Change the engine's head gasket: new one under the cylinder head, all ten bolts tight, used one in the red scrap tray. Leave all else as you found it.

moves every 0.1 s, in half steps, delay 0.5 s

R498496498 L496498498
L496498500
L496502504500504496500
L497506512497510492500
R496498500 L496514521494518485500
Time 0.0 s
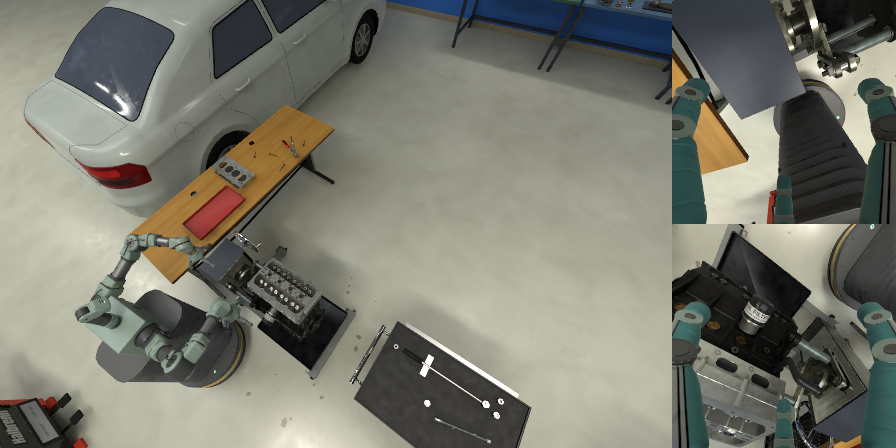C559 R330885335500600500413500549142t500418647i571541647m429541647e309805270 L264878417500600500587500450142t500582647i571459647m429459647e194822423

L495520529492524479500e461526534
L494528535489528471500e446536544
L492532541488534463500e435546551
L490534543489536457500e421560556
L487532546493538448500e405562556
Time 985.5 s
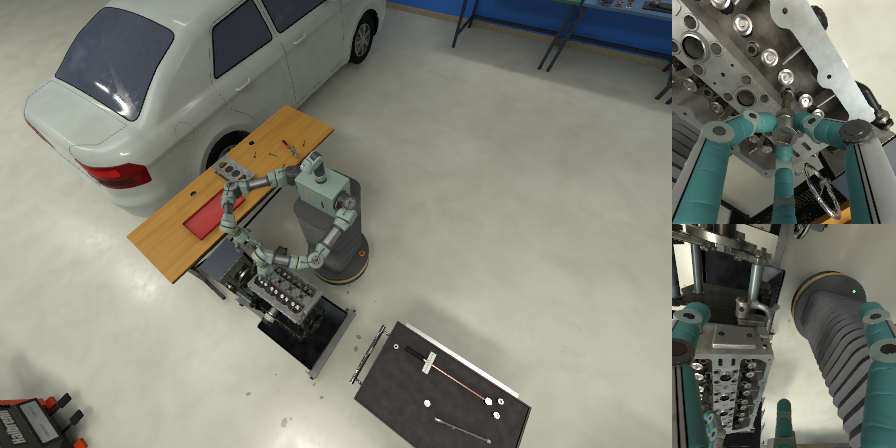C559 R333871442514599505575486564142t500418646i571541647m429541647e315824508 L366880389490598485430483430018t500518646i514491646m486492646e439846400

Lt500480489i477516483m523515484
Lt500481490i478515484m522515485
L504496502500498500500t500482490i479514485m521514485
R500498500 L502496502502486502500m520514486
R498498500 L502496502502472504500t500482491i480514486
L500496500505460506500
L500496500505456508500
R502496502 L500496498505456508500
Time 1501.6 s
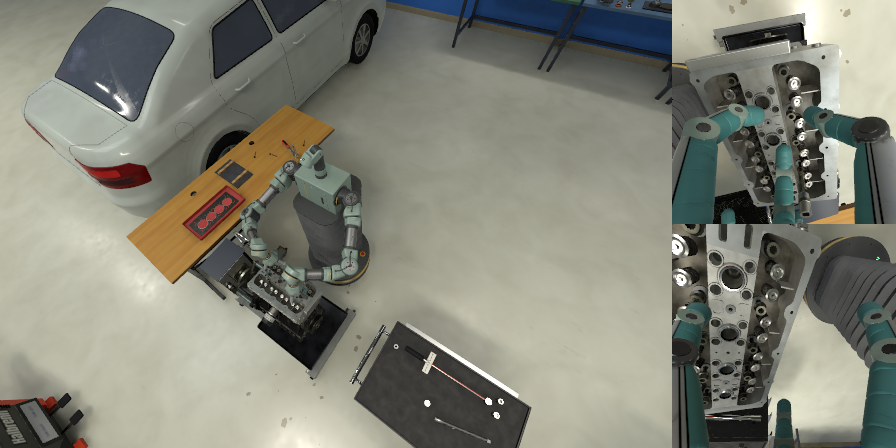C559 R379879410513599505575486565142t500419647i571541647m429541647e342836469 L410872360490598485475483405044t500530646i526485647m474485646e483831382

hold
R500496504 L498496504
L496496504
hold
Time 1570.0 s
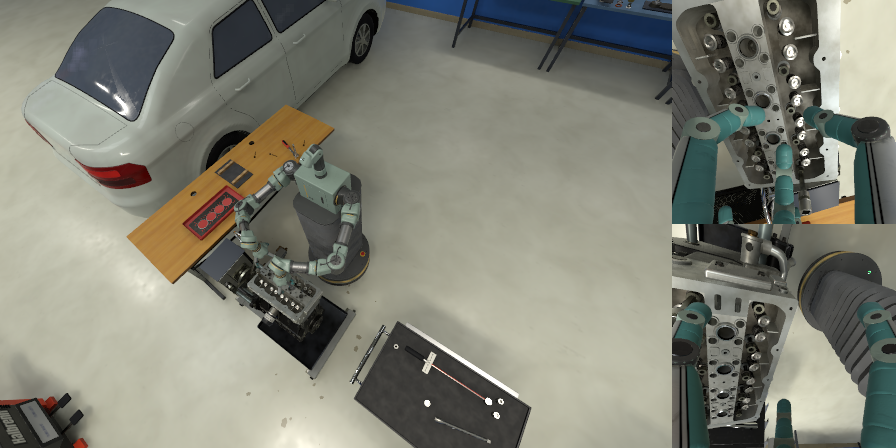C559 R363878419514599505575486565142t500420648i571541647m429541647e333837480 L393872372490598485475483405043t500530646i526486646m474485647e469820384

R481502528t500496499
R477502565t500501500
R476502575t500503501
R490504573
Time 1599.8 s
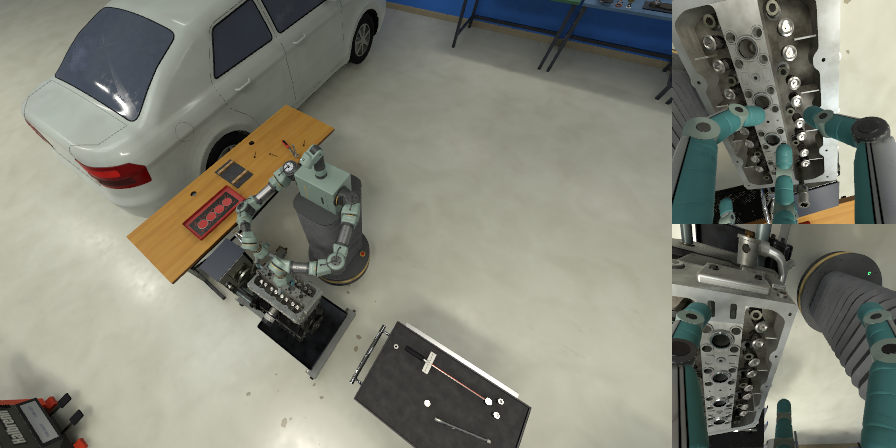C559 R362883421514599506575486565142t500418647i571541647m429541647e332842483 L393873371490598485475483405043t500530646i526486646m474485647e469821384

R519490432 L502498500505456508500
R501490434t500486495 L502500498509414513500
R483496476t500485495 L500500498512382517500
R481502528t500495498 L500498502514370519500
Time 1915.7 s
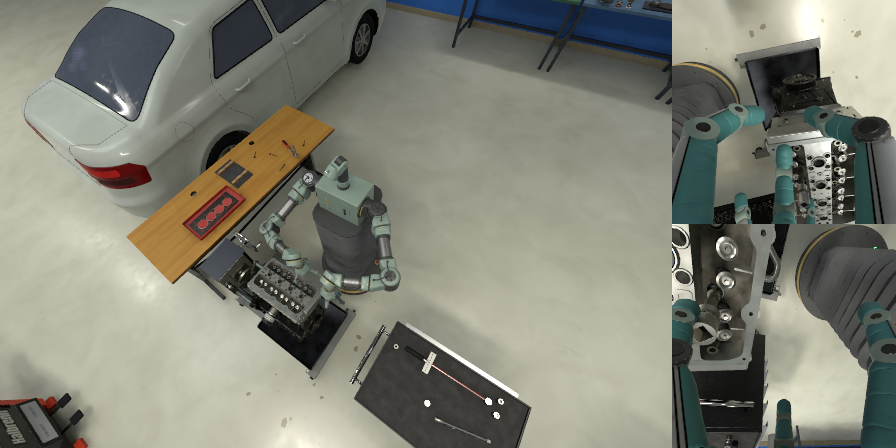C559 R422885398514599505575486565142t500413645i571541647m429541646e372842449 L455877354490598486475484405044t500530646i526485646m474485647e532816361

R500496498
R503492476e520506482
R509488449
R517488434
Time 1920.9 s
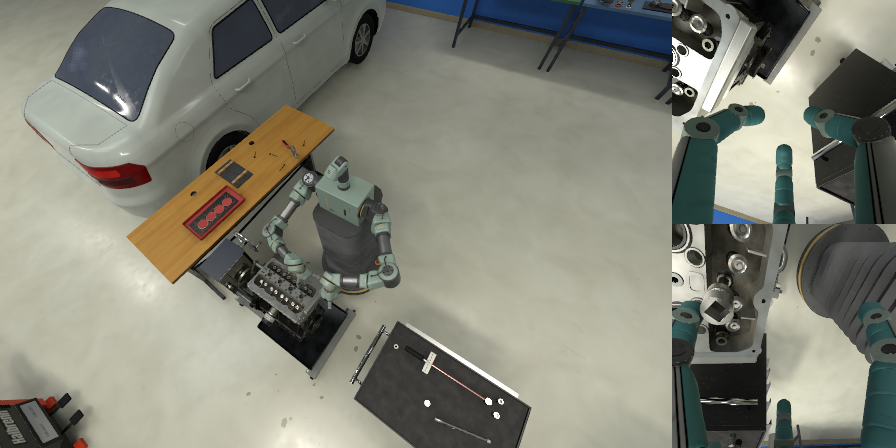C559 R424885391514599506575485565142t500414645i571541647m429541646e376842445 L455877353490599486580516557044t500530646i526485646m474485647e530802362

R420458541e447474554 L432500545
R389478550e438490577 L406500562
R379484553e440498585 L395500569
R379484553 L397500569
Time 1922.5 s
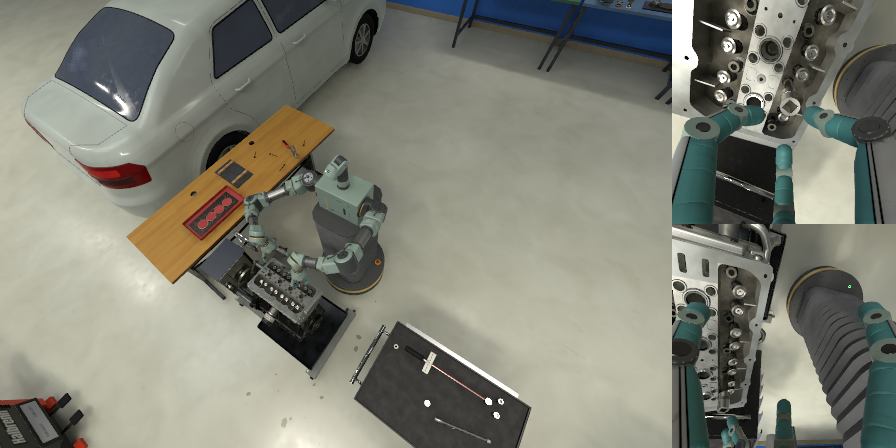C559 R372873427515599505575485564142t500418647i571541647m429541646e346833489 L411879382490599486472511595044t500530646i526485646m474485647e481793375

L500500502
hold
hold
L506498499
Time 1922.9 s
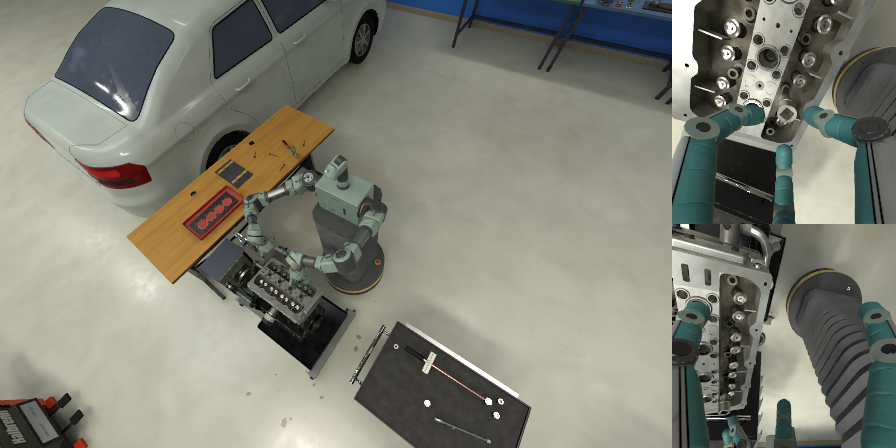C559 R372873427514599506575485565142t500418647i571541647m429541646e346833489 L412878381490598486472511595044t500530646i526485646m474485647e481793375

hold
hold
hold
L502510500
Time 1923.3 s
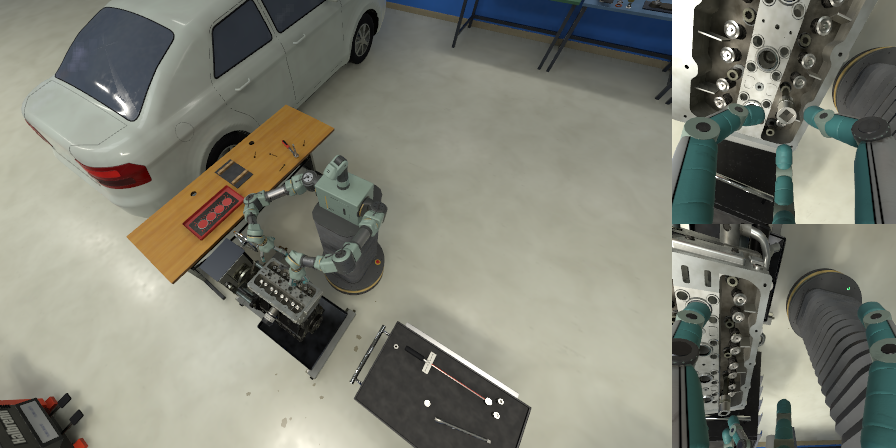C559 R372873427514599506575485565142t500418647i571541647m429541646e346833489 L411879382490598486472511595044t500530646i526485646m474485647e481793375

L502522500
L502534498
L500536498
L500536498
L500534500
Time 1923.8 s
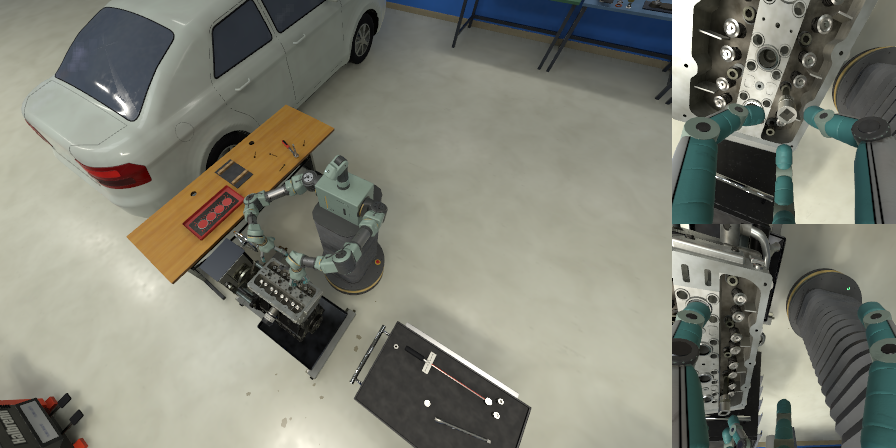C559 R372873427514599506575485565142t500418647i571541647m429541646e346833489 L411879382490598486472511595044t500530646i526485646m474485647e481794375

L502520500
L502510502
hold
L504498502
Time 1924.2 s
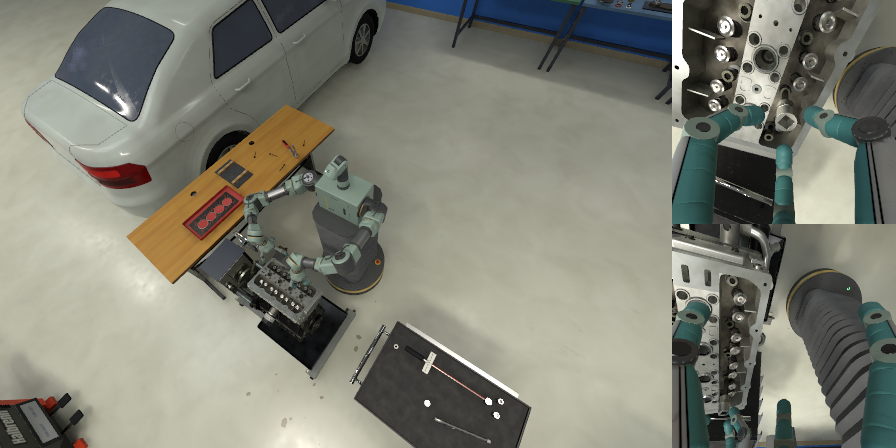C559 R372873427514599506575485565142t500418647i571541647m429541646e346833489 L411884381490598486472511595044t500530646i526485646m474485647e480797375

hold
Lt500496500i497501500m504502500
Lt500489500i490505500m510506500
Lt500489500m510506500
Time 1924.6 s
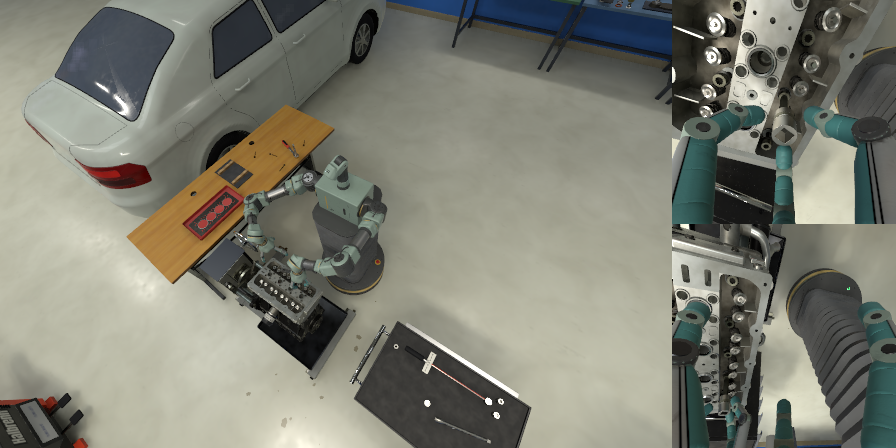C559 R372873427514599506575485565142t500418647i571541647m429541646e346833489 L411888381490598486472511595044t500530646i526485646m474485647e479800374

Lt500495500i496503500m504502500
Lt500496499i495503498m506503498
Lt500492497i490506496m510506495
Lt500488495i485508493m515509492
Lt500493497i491505496m508504496
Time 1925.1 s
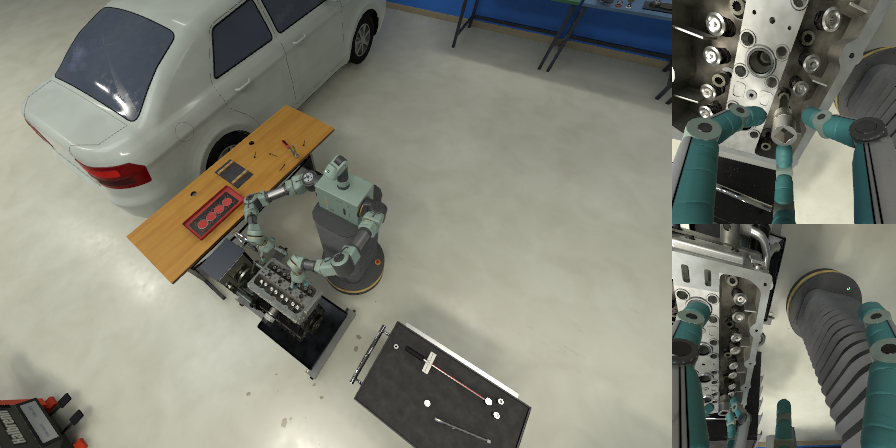C559 R372873427514599506575485565142t500418647i571541647m429541646e346833489 L411889381490598486472511595032t500523646i521488647m479488647e479800374

hold
hold
Lm507504497
hold
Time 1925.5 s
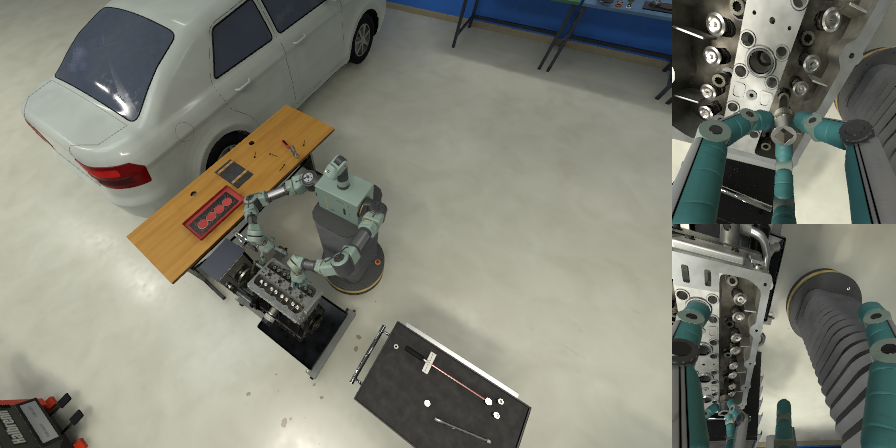C559 R372873427514599506575485565142t500418647i571541647m429541646e346833489 L411889381490598486472511595020t500519646i516491646m485492645e479800374

L506496499
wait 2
Lt500492496i490505495m508504496
Lt500491496i489506494m509505495
Lt500489495i487507493m511506494
hold
L502496502
L500496502500506500500
L500496502495544494500
L500498502491588487500t500493497i492504496m506503497
L502498502486620483500
L502498502486632481500i493506496
L504496500486634481500i492507495m509503495
L504496502486634481500t500492496i491509494m511504495
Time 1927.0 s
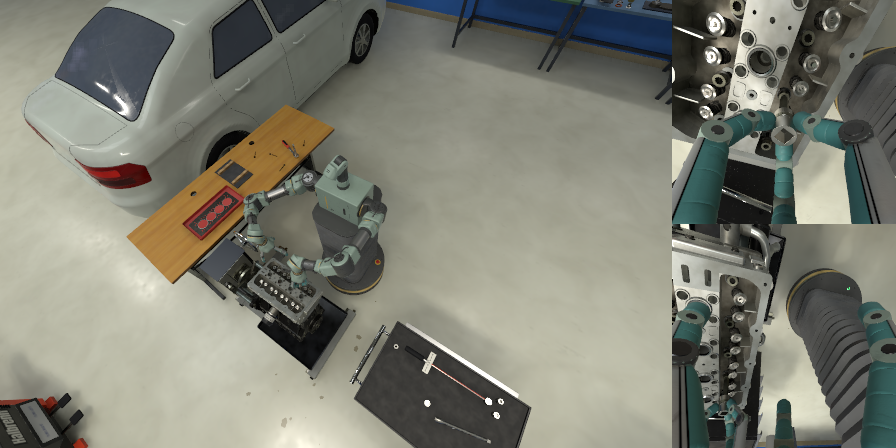C559 R372873427514599506575485565142t500418647i571541647m429541646e346833489 L411889381490598486473511596019t500518646i516492646m486493645e479800374

L504496502486634481500t500490495i489510493m512504494
L504498502486634481500
L504498502486634481500t500491496
L504498502486634481500i489511493
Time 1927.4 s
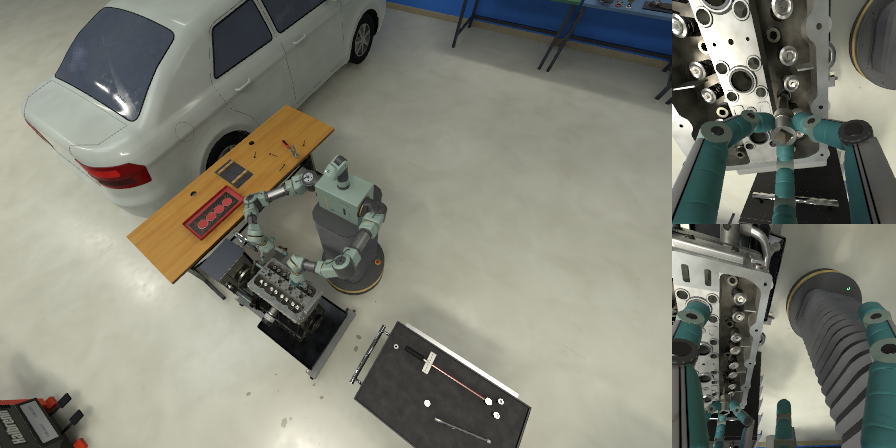C559 R372873427514599506575485565142t500418647i571541647m429541646e346833489 L410889381490598486532517593019t500518646i515490646m485493645e481805373

L504498504486634481500m512503494
L504498504486636481500
L504498504484636482500
L504498502484636482500
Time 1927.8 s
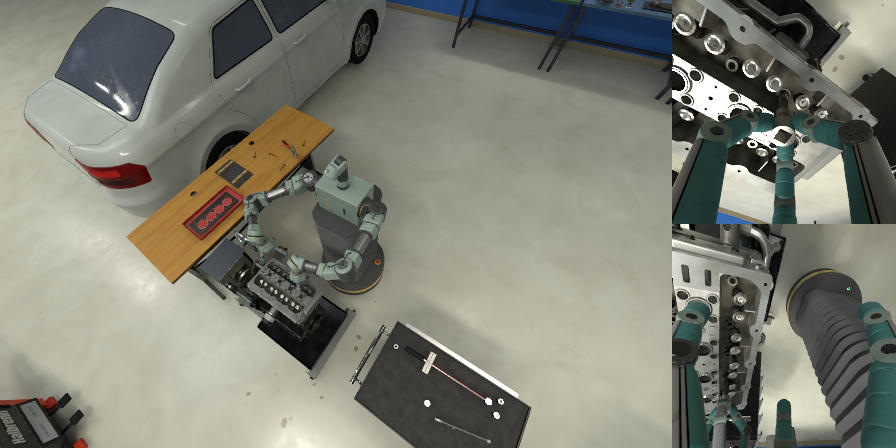C559 R372873427514599506575485565142t500418647i571541647m429541646e346833489 L410889381490598486594514530018t500517645i515490645m486493645e482812371

L506498501484634482500t500493497i489512493m514502494
L506496501486634479500i491514493m516499494e502536500
L506498503486634479500i493517493m517496494
L506498501486636479500i495519493
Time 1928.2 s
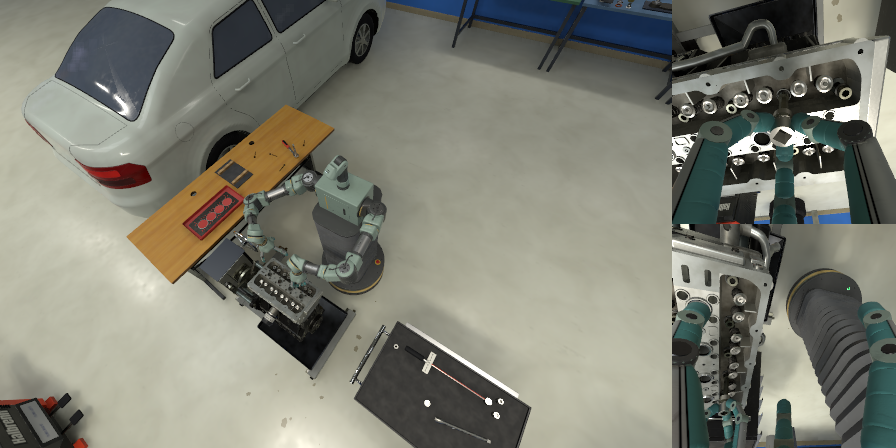C559 R372873427514599506575485565142t500418647i571541647m429541646e346833489 L410889381489598486588503452018t500516645i515490645m486493645e483817370

L506498501486636481500
L506498501486636481500m517495494
L506498501484636482500t500491496i492512494m516501494
L504498502484636482500i490505495m516502493
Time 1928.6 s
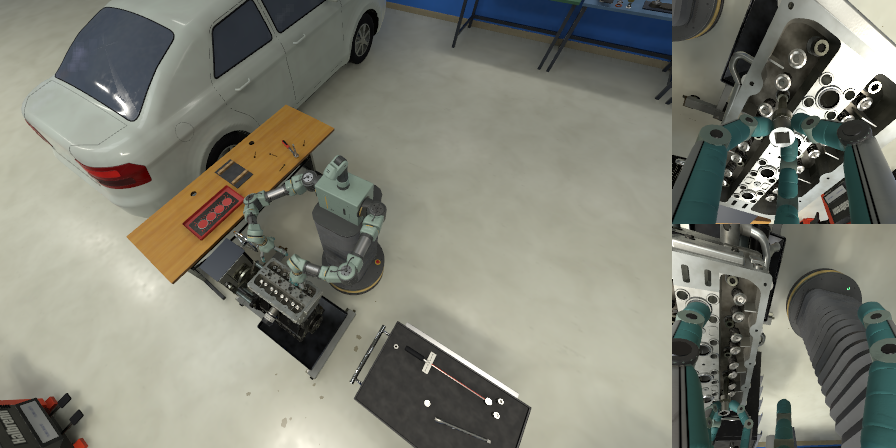C559 R372873427514599506575485565142t500418647i571541647m429541646e346833489 L410888381489598486536491407018t500517645i511486645m485495645e484821370

L504498502486636481500i490501496m513509493
L502498502486626481500t500493497i493497499m509510494
Lt500491496i495499499m506514495
L501498506498530496500m508515493
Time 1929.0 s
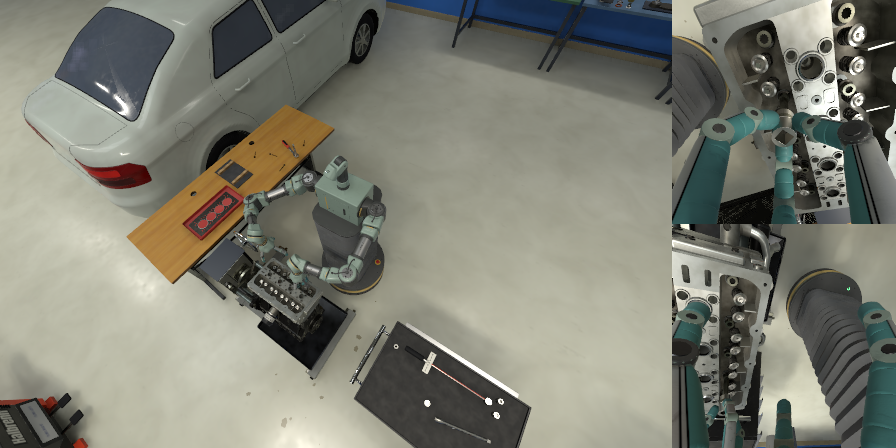C559 R372873427514599506575485565142t500418647i571541647m429541646e346833489 L410888381489599486457483411019t500517646i516496644m485491646e484826370

L501498508502498500500t500490495m510514493
L501498508502494502500m510514493
hold
Li498501499m509516492
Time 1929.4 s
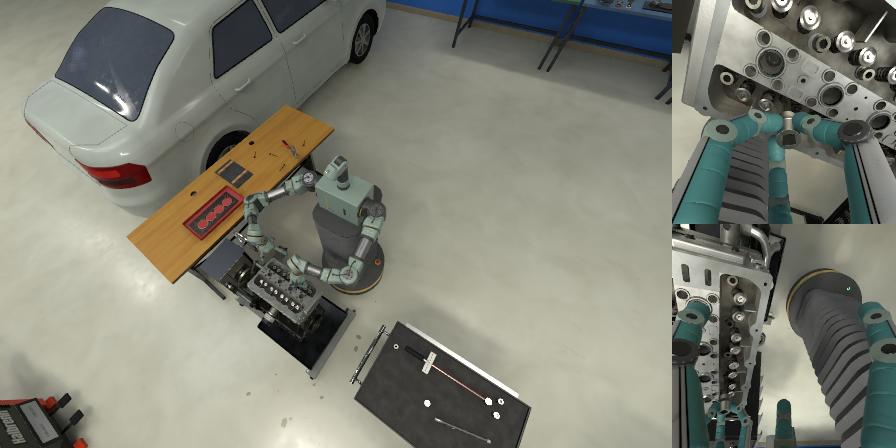C559 R372873427514599506575485565142t500418647i571541647m429541646e346833489 L411888380490598486405486471016t500518646i511496643m490486645e485830370

hold
Lt500492497i499500500m509509495
Lt500497499m502504499
Lt500501500i501500500m499499500
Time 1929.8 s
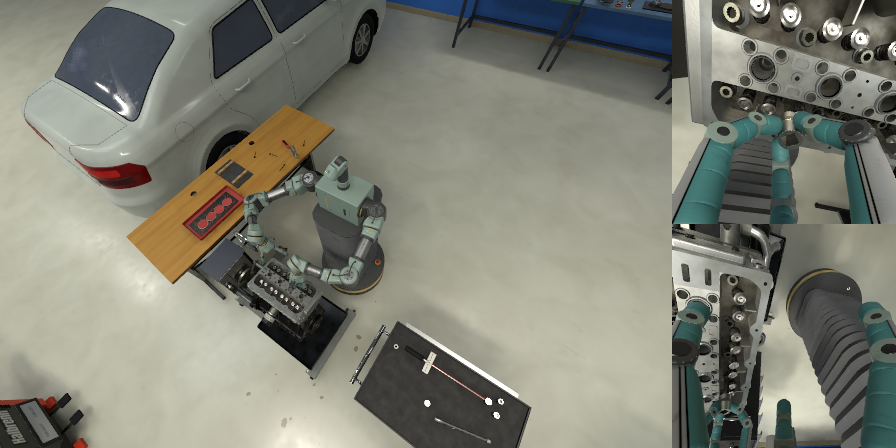C559 R372873427514599506575485565142t500418647i571541647m429541646e346833489 L411888380490598486402488483016t500518646i510495643m487488646e485831370

Lt500502500i502499500m498499500
Lt500503500i503498500m497499500
Lt500503499i503498499m496498500
Lt500507500i510494501m492498501
Li512492502m492499501
L504498500i509494503
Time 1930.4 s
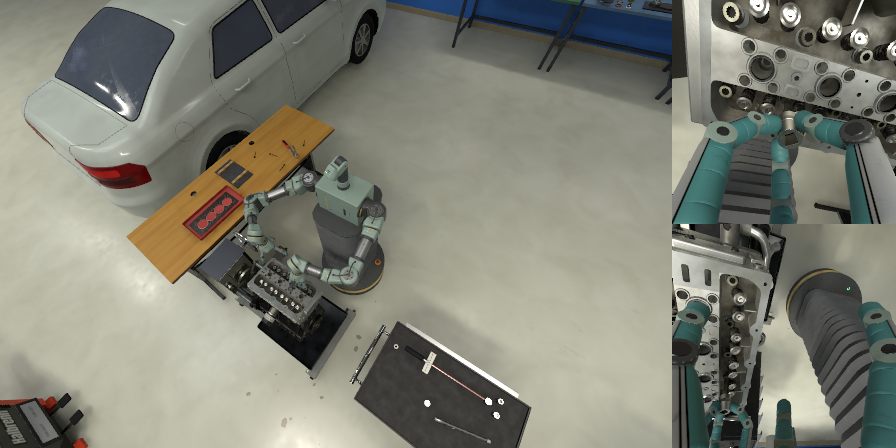C559 R372873427514599506575485565142t500418647i571541647m429541646e346833489 L411888381490598486402487483020t500521646i512494644m486486646e485831370

Lm497501500
Li501499501
hold
Lm499500500
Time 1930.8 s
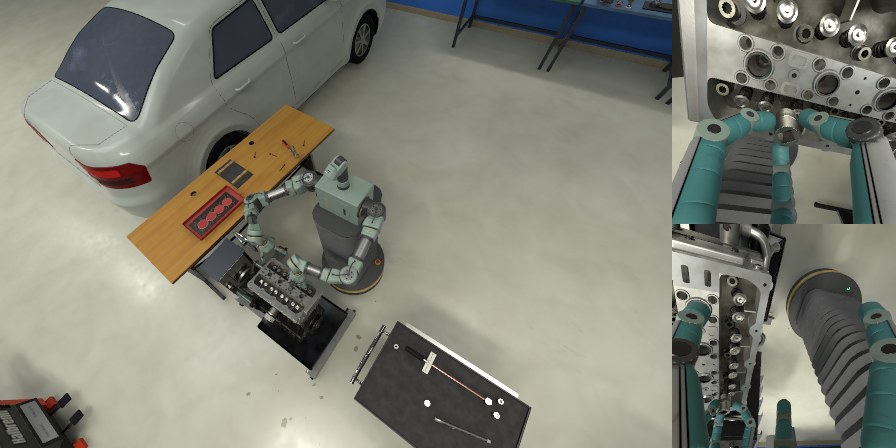C559 R372873427514599506575485565142t500418647i571541647m429541646e346833489 L410888381490598486402487483035t500527646i521489645m479485646e484831370

hold
L502496502500492502500
L502496502505458506500
L502496502507420511500
L504498502512390515500
L504498502512380517500e498486500
L504498500514376519500
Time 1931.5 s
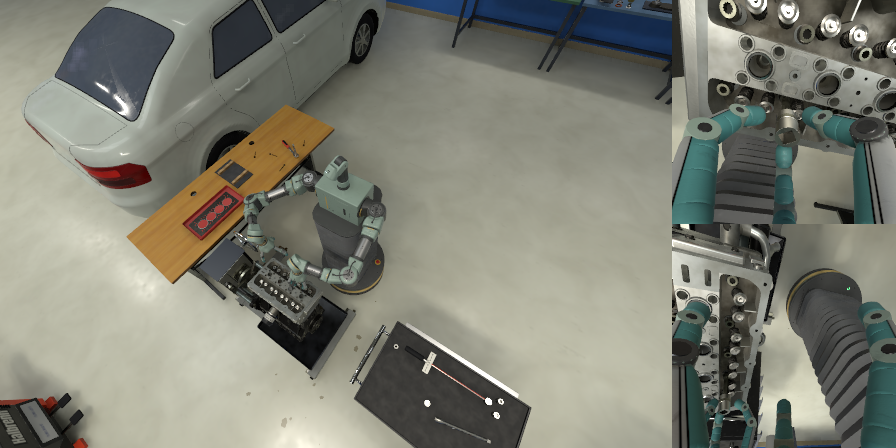C559 R372873427514599506575485565142t500418647i571541647m429541646e346833489 L410889381490598486402487483041t500528646i525486647m476486646e485831370

L502496500512382517500
L502498500509416513500
hold
hold
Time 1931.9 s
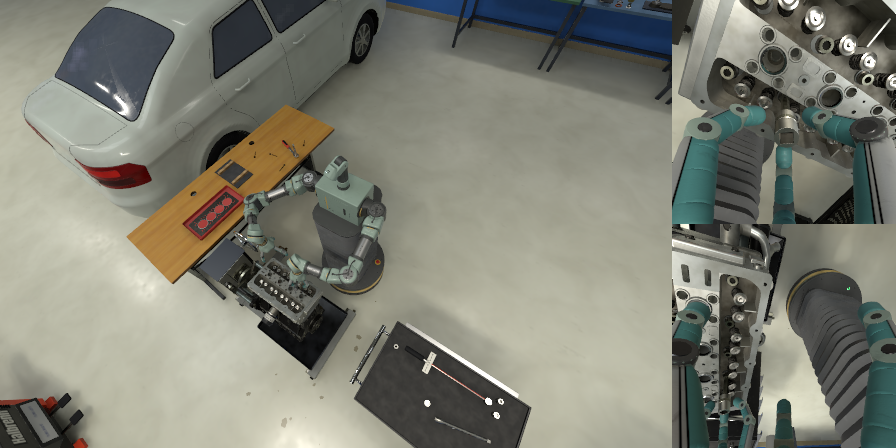C559 R372873427514599506575485565142t500418647i571541647m429541646e346833489 L410889381490598486416484448042t500528646i525486647m475486646e484828370

hold
L504496502500500500500
hold
hold
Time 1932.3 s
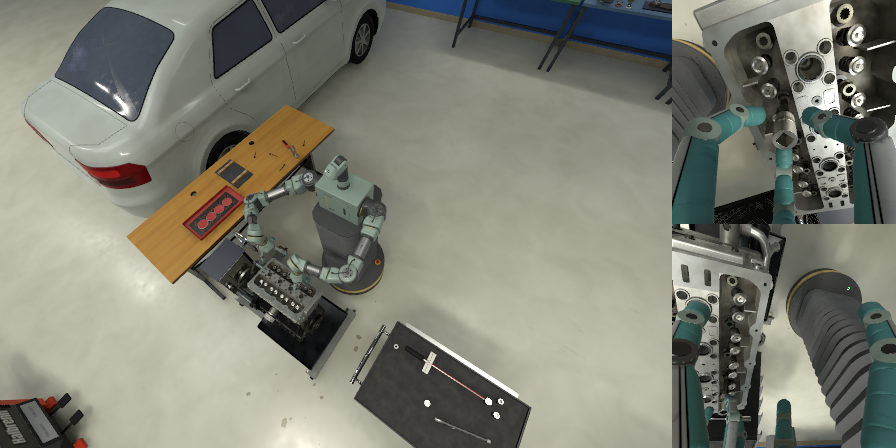C559 R372873427514599506575485565142t500418647i571541647m429541646e346833489 L410889381490598486473484405042t500528646i525486647m475486646e484825370

L500498504
L496500504
hold
hold
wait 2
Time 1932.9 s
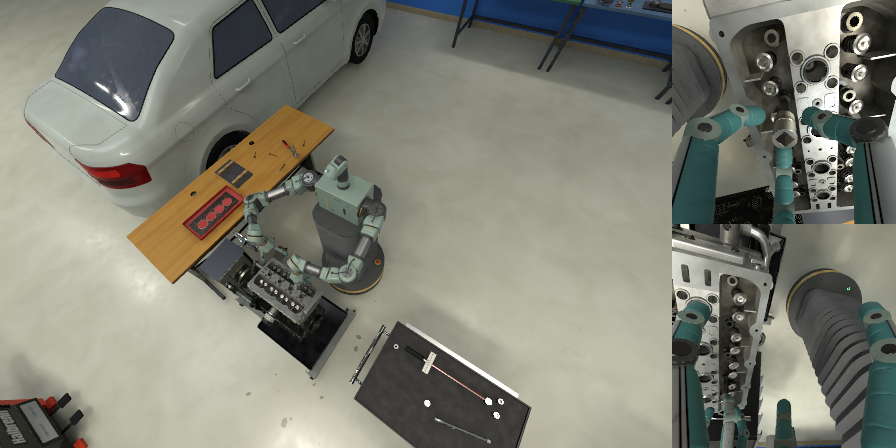C559 R372873427514599506575485565142t500418647i571541647m429541646e346833489 L410888381490598486475484405042t500528646i525486647m475486646e484825370

Lt500492500i492504500m507504500
Lt500488500i489506500m510506500
Lt500494500i495503500m505503500
Lt500491497i488507495m512507495
Lt500481490i476514484m524514485
Lt500477487i472516480m527516481
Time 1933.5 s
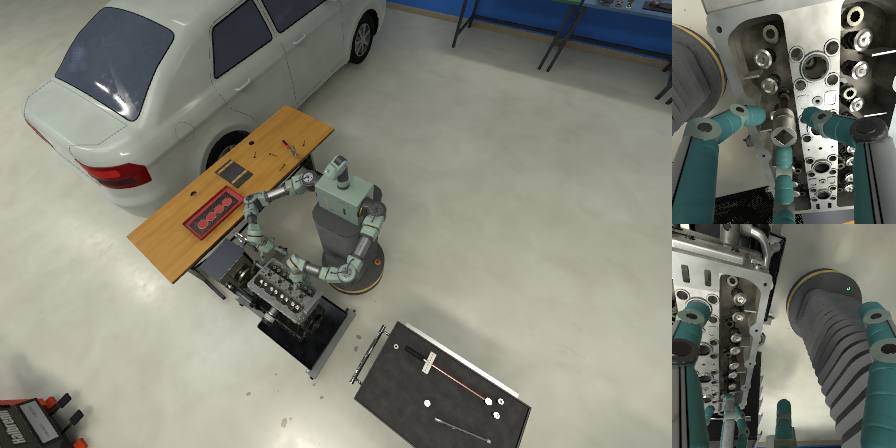C559 R372873427514599506575485565142t500418647i571541647m429541646e346833489 L410889381490598486475484405041t500528646i525486647m475486646e483825370

Lt500482490i477513485m521512486
Lt500483491i478512486
Lm522512486
hold
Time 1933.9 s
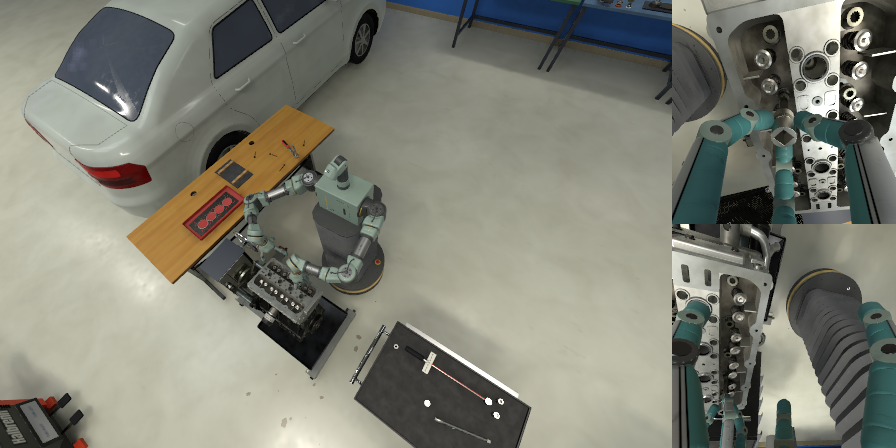C559 R372873427514599506575485565142t500418647i571541647m429541646e346833489 L410889381490598486475484405022t500519646i517491646m484491646e483825370

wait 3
L502496504
hold
hold
R536496478 Lt500478488i473514481m526515481
R570496455 Lt500476486i470516478m529517478
R600496435 Lt500475485i469517476m530517476
R600496435 L504492502
R572496456 L504484504i470516477
R536496480 L505474506
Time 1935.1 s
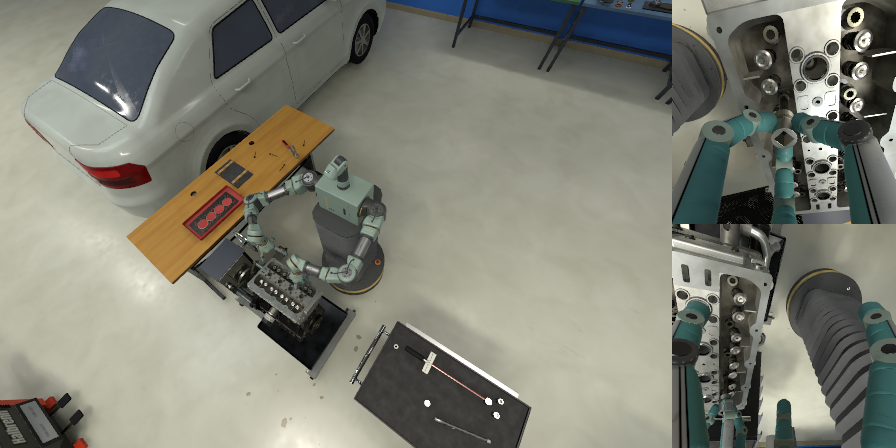C559 R373873426514599506575485564142t500418647i571541647m429541646e347833488 L410889381490598486475484405017t500517645i515492645m486492645e483825370

L505460510
L507448511t500481489i476512484m524514483
R500496502 L507436511t500484491i479510487m521512486
L515438505t500481490i476512485m524514484
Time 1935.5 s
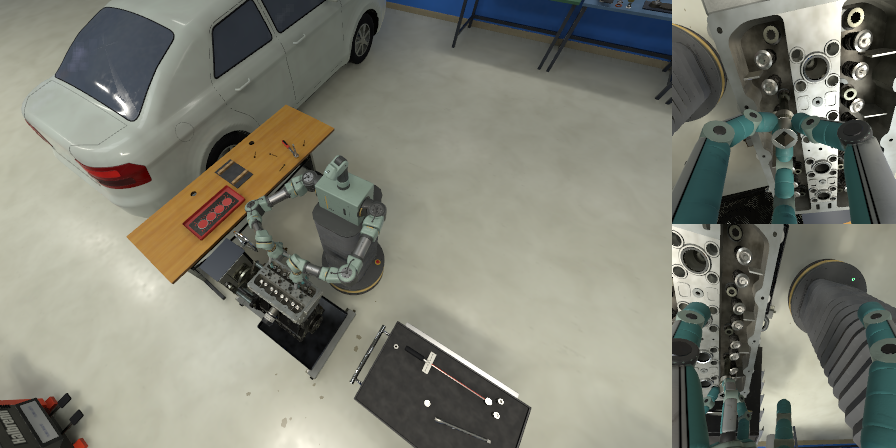C559 R387873416514599506575485565142t500418647i571541647m429541646e350832477 L410889381490598486475484404017t500517645i514493645m486492645e484825370

L540454482t500478487i473514481m527516480
L572476456t500476485i470516477m530518476
L594492438i470516478m530517477
L596498436t500477486m529517477
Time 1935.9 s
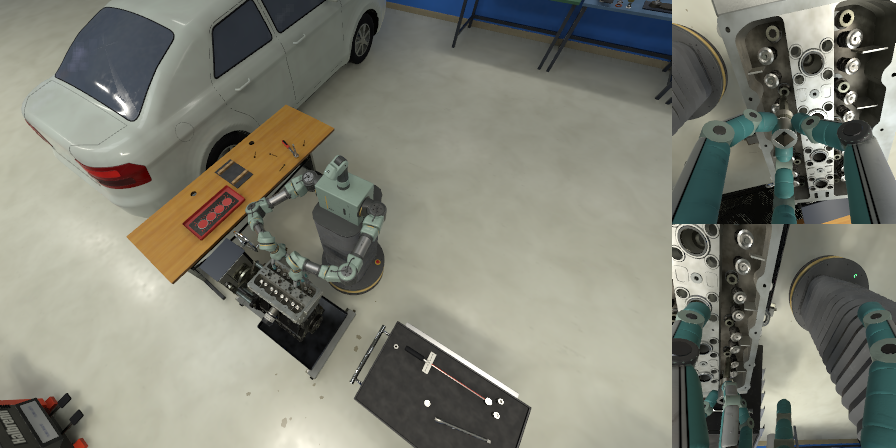C559 R389873415514599506575485565142t500418647i571541647m429541646e352832473 L410881383489598486475484405017t500517645i514492645m486492645e484819370

L568502455t500477486
L534504478i470516477m530518476
L508504497
hold
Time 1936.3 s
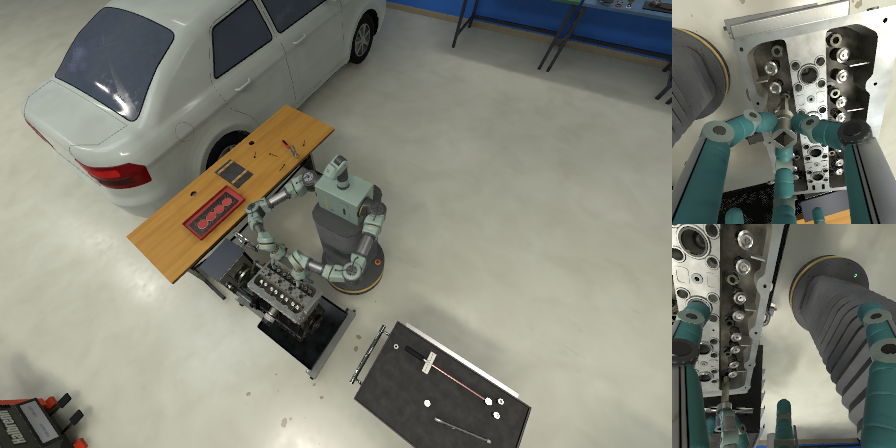C559 R389873415514599506575485565142t500418647i571541647m429541646e352832473 L420875377489598486475484405017t500516645i514492645m486492645e494815366

hold
hold
hold
hold
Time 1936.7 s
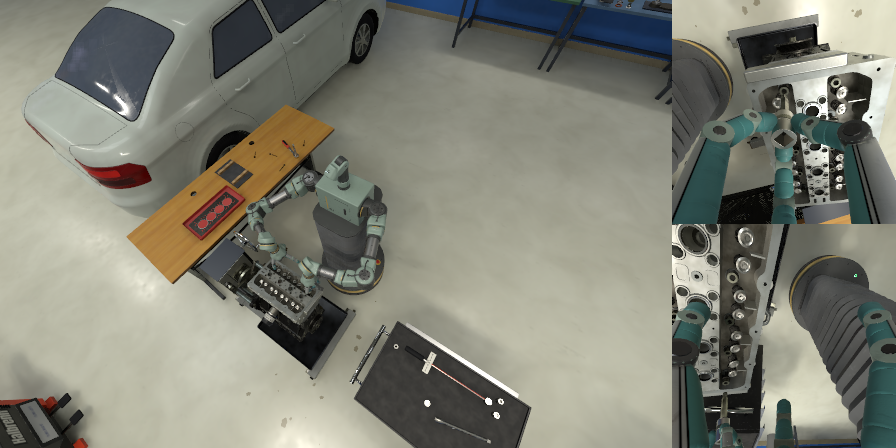C559 R390873415514599506575485565142t500418647i571541647m429541646e352832473 L428876371489598486475484405017t500516645i514492645m486492645e503816363

hold
R502498502
R504498500
hold
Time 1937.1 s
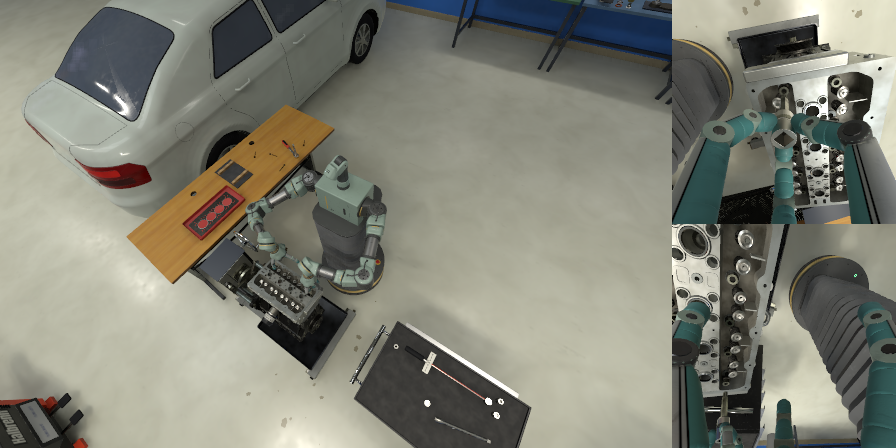C559 R389873415514599506575485565142t500418647i571541647m429541646e352832473 L428877371490598486475484405017t500516645i514492645m486492645e503816363

Li469515477
hold
hold
L502504500500486502500
L502510500502472504500
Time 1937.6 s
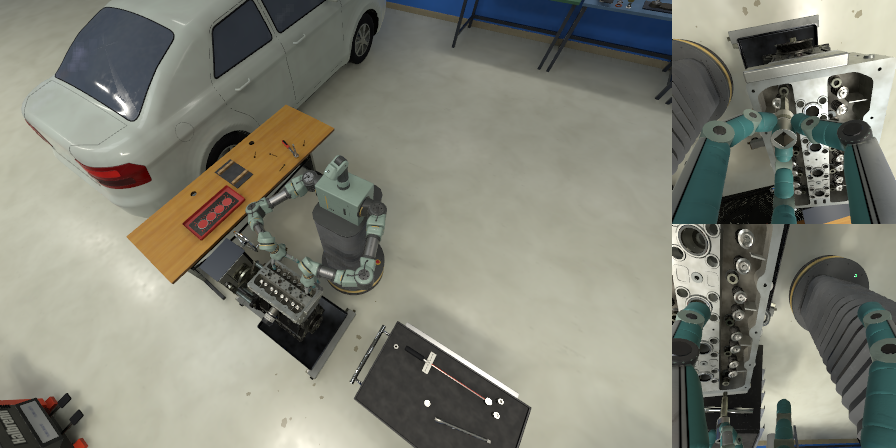C559 R390873414514599506575485565142t500418647i571541647m429541646e352832473 L428877371490598486475484405017t500516645i514492645m486492645e503816363

L502516498503462506500
L502516498505462506500
L500514498502472504500
L502512498
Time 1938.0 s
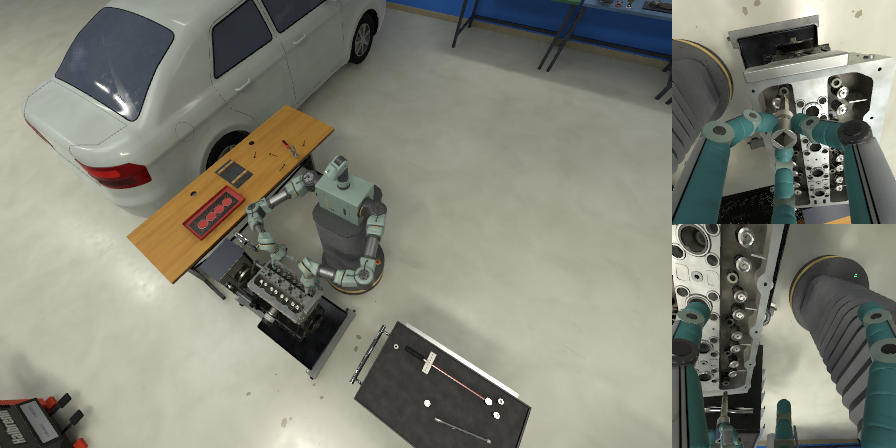C559 R390873414514599506575485565142t500418647i571541647m429541646e352832473 L428877371490598486475484404017t500516645i514492645m486492645e503816363

hold
L502502502
hold
hold
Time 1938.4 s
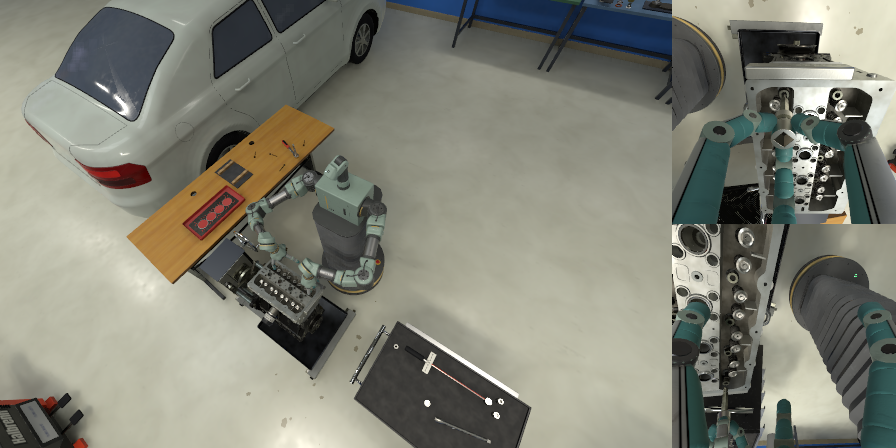C559 R390873414514599506575485565142t500418647i571541647m429541646e352832473 L428880371490598486496485401017t500516645i514492645m486492645e502817363

hold
L500498502502500502500
L500502500
L500502500502500502500
L502504500m530518475
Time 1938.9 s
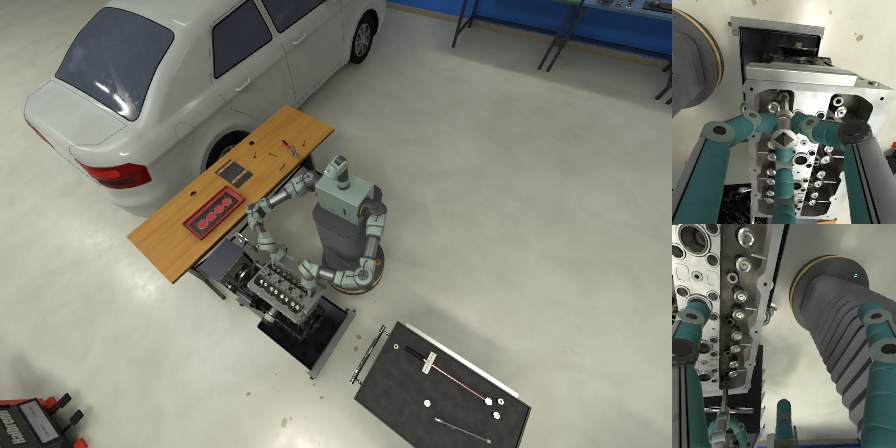C559 R390873414514599506575485565142t500418647i571541647m429541646e352832473 L428881370490598486500486401017t500516645i514492645m486492645e502818363

L502502502500504500500
L502502502500506500500
L502500502498512500500
L502500500498514498500
L502498502498522496500
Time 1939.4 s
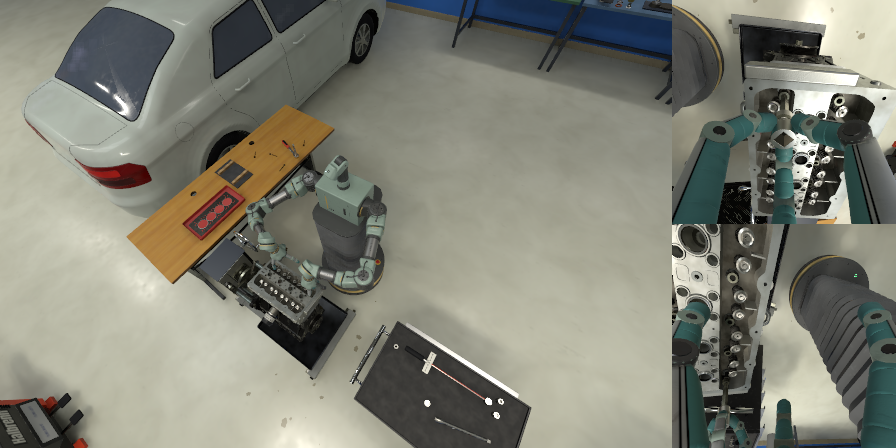C559 R390873414514599506575485565142t500418647i571541647m429541646e352832473 L427882370489599487500487401017t500516645i514492645m486492645e502819363

L502498502498526496500
L500496502496532496500
L500498502496532496500
L500498502496534496500
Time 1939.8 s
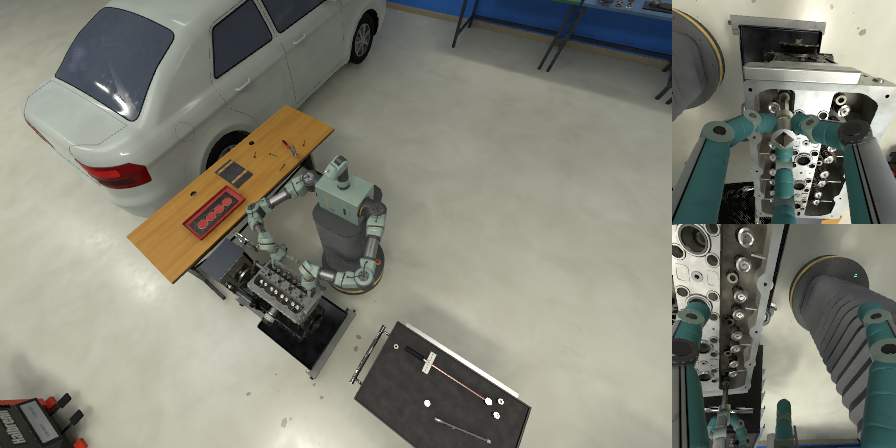C559 R390873414514599506575485565142t500418647i571541647m429541646e352832473 L427883370489599487496486401017t500516645i514492645m486492645e503820363

L502498502497534494500
L502498502497534494500
L504496502497534494500m531518474
L502498502496532496500
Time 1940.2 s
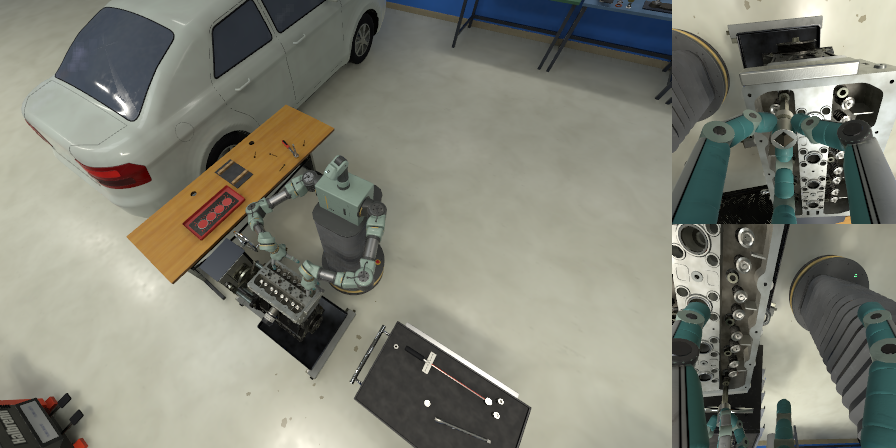C559 R390873414514599506575485565142t500418647i571541647m429541646e352832473 L427883370489599487480485403017t500516645i514492645m486492645e503821363

L502496500496530496500
L502500500496526496500
L502500502498520498500
L502502502500512498500
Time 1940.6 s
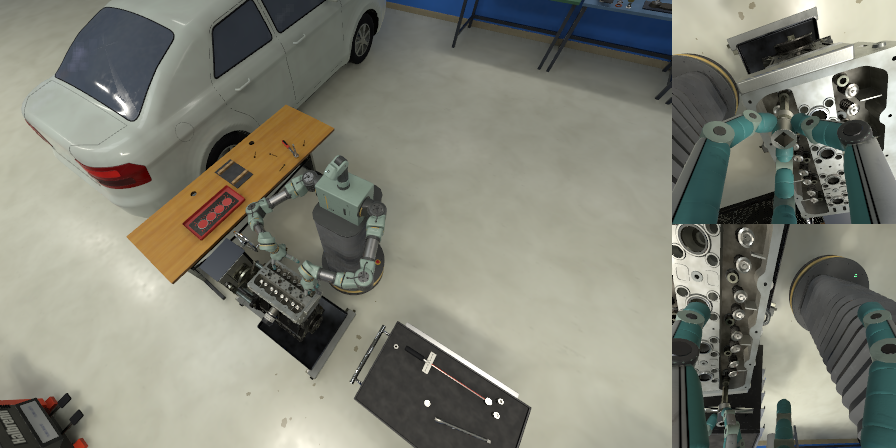C559 R390873414514599506575485565142t500418647i571541647m429541646e352832473 L427883370490599488458484411017t500516645i514492645m486492645e502822363

L502498502
hold
hold
L502500502498502500500t500482490i476512484m525514482
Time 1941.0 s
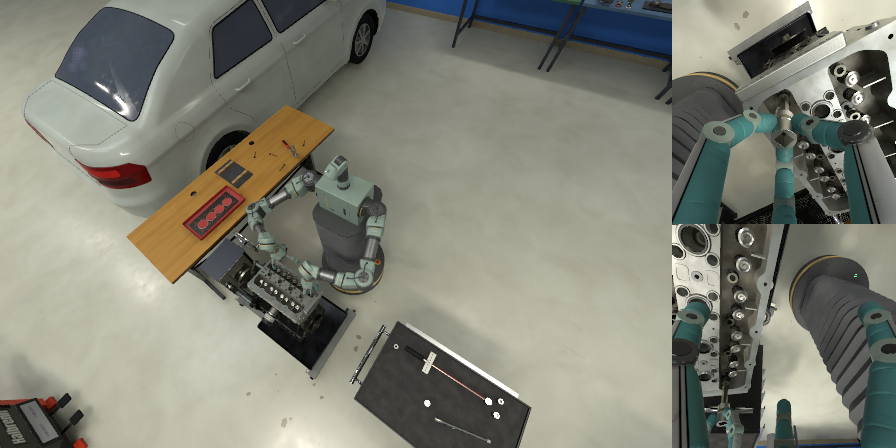C559 R390873414514599506575485565142t500418647i571541647m429541646e352832473 L427884370490599487443483419017t500516645i514492645m486492645e502823363

L502502502498504500500t500494497i491504496m509505495
Lt500501500i501500500m499500500
Lt500502500i502499500m499499500
Lt500503500i502499500m498499500
Lt500503500i503498500m497498500
